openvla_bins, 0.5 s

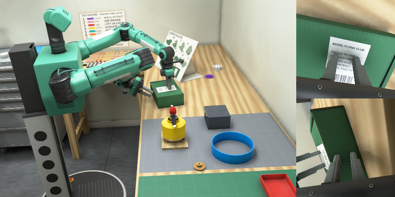R 13 -29 1775, 89 45 6, -43 77 47, 20. L 126 -74 1767, 9 89 44, 19 42 -89, 30. Base. Camera 809, -7 -89 -44

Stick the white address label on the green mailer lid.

128 128 128 128 128 128 47 94 134 124 128 128 128 69 128 128 128
